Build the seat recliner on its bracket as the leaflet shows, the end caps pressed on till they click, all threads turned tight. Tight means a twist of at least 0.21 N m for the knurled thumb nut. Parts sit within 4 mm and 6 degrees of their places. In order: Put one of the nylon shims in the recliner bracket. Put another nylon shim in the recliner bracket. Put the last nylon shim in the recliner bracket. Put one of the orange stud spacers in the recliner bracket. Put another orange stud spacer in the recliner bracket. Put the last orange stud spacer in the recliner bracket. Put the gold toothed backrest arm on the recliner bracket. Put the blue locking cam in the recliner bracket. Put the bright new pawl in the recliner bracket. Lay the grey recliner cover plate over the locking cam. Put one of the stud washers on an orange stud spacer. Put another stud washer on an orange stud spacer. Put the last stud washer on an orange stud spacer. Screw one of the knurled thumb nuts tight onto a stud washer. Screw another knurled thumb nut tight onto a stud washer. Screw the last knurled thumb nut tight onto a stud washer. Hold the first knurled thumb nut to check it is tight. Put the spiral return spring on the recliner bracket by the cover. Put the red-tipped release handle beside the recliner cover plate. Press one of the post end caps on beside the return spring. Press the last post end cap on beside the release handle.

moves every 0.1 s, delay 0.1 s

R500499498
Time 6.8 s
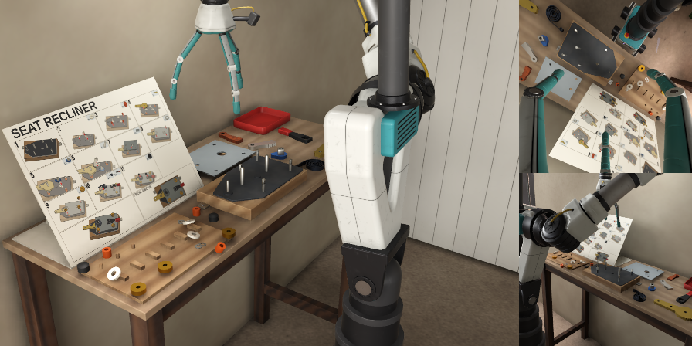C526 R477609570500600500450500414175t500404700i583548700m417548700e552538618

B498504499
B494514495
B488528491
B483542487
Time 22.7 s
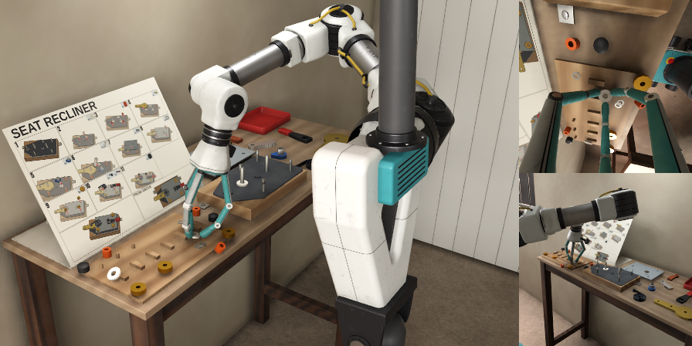C526 R467671528478596486556501417022t500483700i515509699m485509700e548577595

Rt500501500i499499500m501499500
Rt500504498i494496498m506496497
Rt500507497i492495497m509494496
R501493499
R501485502t500505499i492496497m508496498e508493500
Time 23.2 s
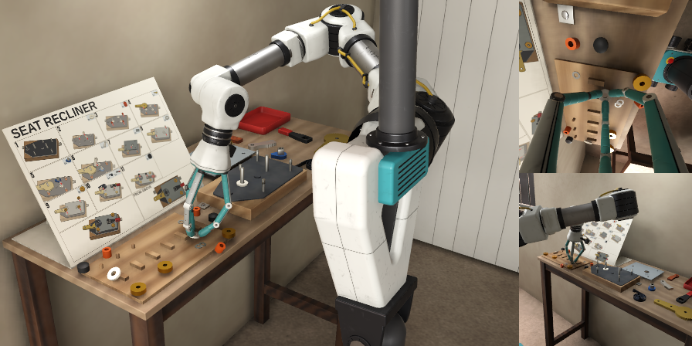C526 R468670528478596486556501417015t500486698i512507699m488507698e548577595

R507475511501499499500t500506498i491495496m509495497
R513470523503498498500t500507498i489494496m510494497
R521472538504497496500t500508498i488493496m512493496
R526476549504496494500
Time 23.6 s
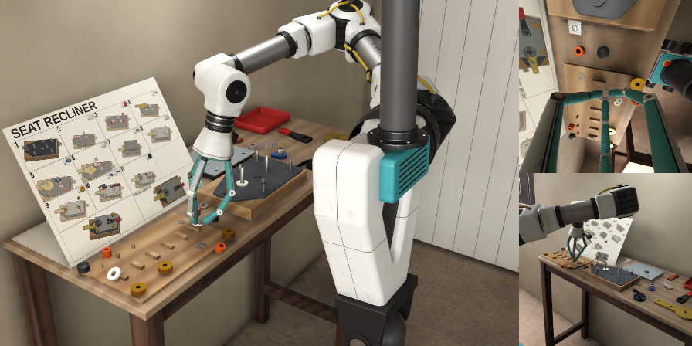C526 R471663535480597487558502418014t500487698i512506699m488507699e555574596

R530478555504496493500t500505498i492496497m508496497
R532480557505495493500t500505498
R532480558506495493500e546503504
R532481558506496493500t500506498i490495496m509495496e541502501
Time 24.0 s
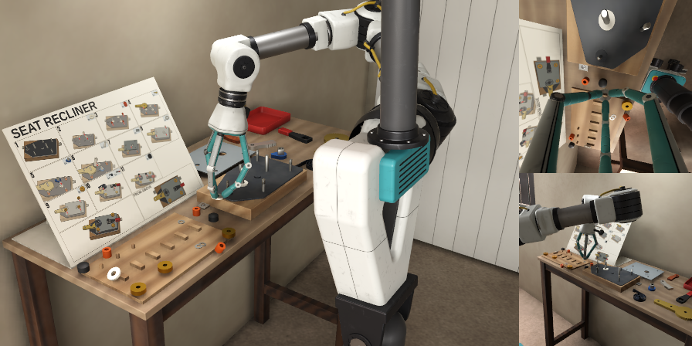C526 R481656553487599491562501421015t500487698i512506699m488507699e570576598

R532483559506496492500t500507498m510494496e537502500
R533485559506496492500t500508498i488494496m511493496
R533489559506495492500i487493495m512493495
R533492559506495493500
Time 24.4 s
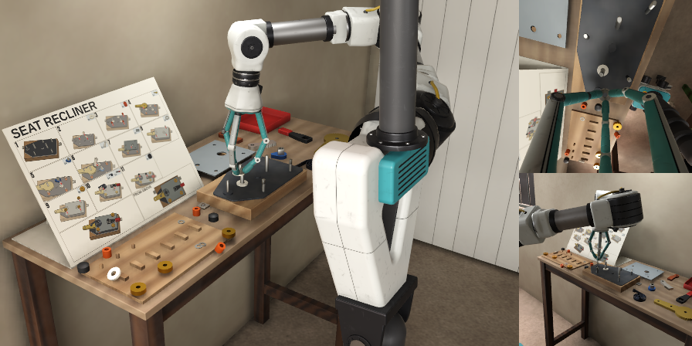C526 R493652572495600496565501424014t500487698i512506699m488507699e582577598

R532496558506496493500t500509497
R531497555506496493500
R526498546505497494500e519505498
R520499534504497496500
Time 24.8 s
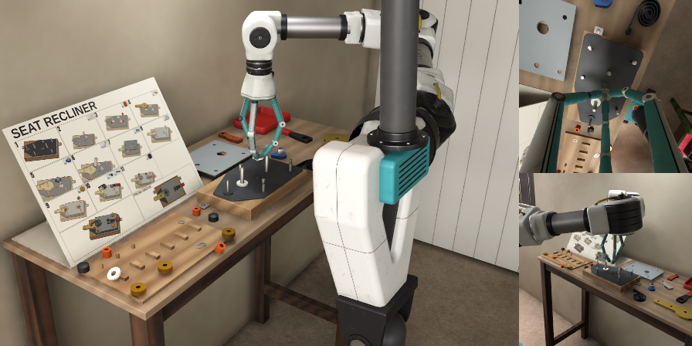C526 R503651591502600501569500427014t500487698i512506699m488507699e590580597

R512499520503498497500
hold
hold
hold
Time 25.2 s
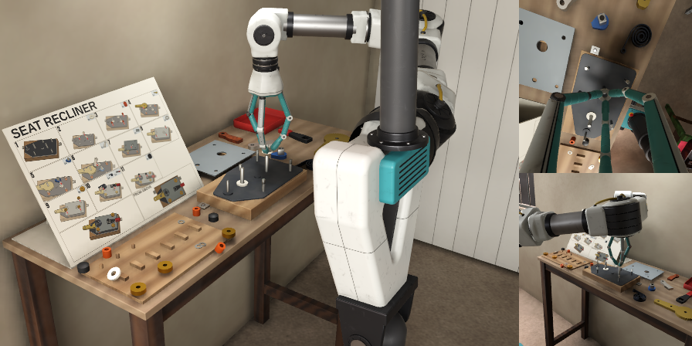C526 R506651596504600504570499429014t500487698i512506699m488507699e592580597

R500498499501500500500
hold
R500499499
R501504499498500502500
R501509500496500503500
R501514500
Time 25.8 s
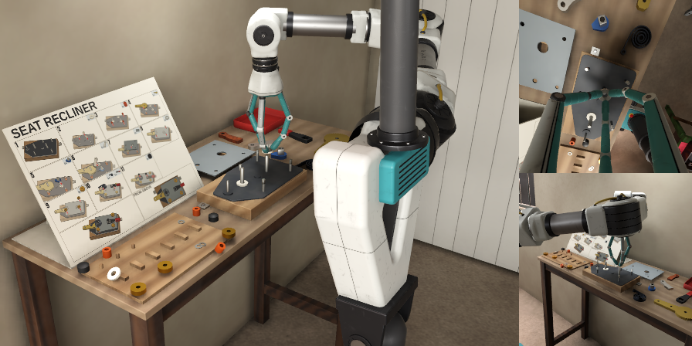C526 R506652596504600503570500429014t500487698i512506699m488507699e593581597

R500516500
R500522499
R500527498
R501526498
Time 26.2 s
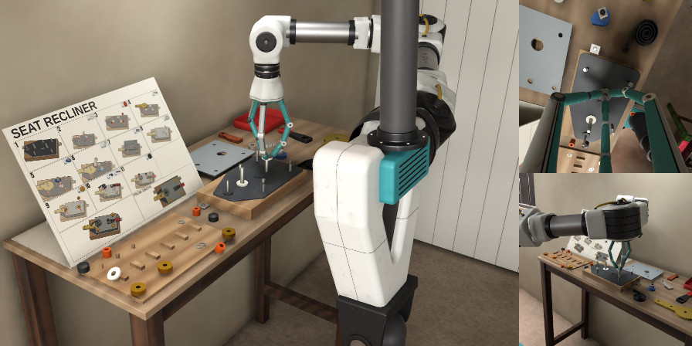C526 R506658597502600501570499429014t500487698i512506699m488507699e594584597

R501521498
R500513498
hold
hold
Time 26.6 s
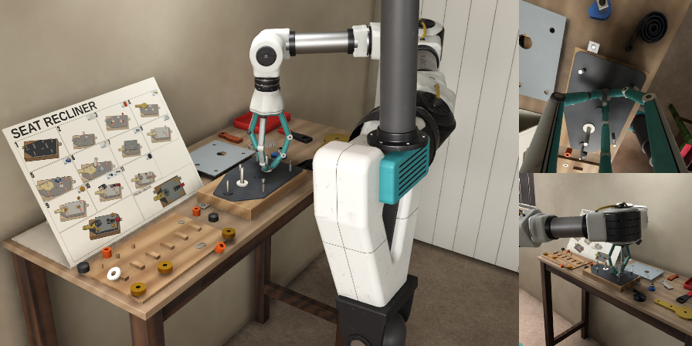C526 R506664597502600501570499429014t500487698i512506699m488507699e594585598

hold
Rt500508497i488494495
Rt500504498i492496497m507496497
Rt500496500i501501499m498501499
R500499499t500491501i507505501m493504501
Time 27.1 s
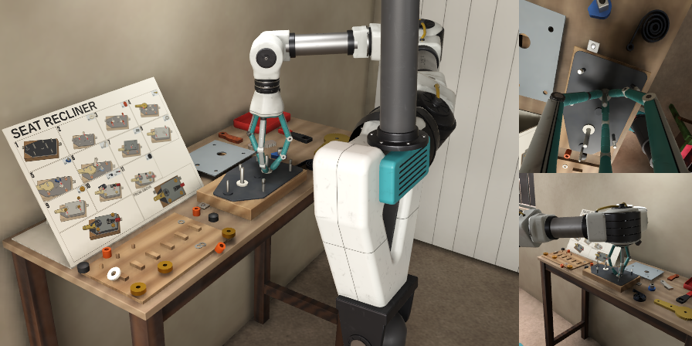C526 R506665596502600501570499429015t500486698i512506698m488506698e594585598

Rt500490502i508506501m491505502
Rt500491502m493504502
Rt500497500
Rt500501500
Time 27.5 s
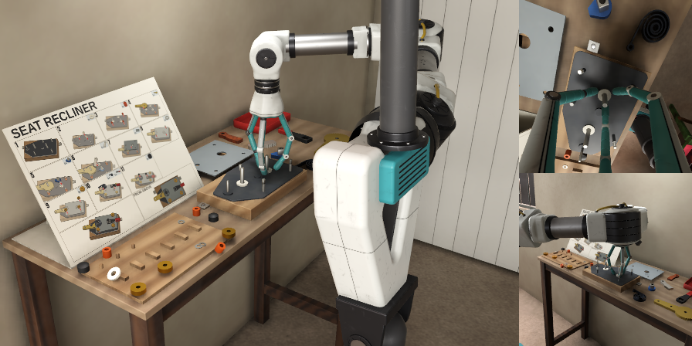C526 R506665597502600501570499429034t500477699i520512699m480511700e594586598

hold
Rt500501500
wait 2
R501487499
R500475498
R497462494e499488498
R493458487
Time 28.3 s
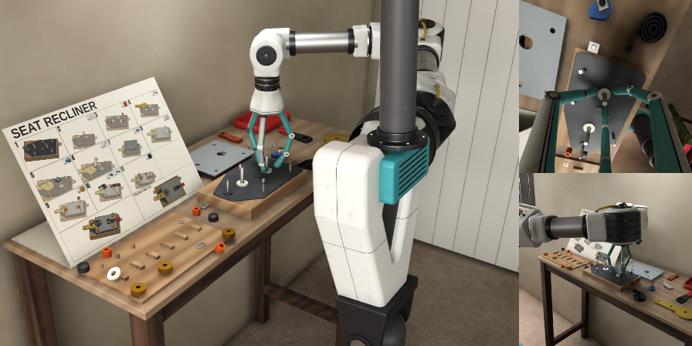C526 R506661597502600501570499429034t500477699i520512699m480511700e594584598

R483466474502500498500
R474480461503500497500
R466493448504500496500e449476500
R461501441504500495500e439476498
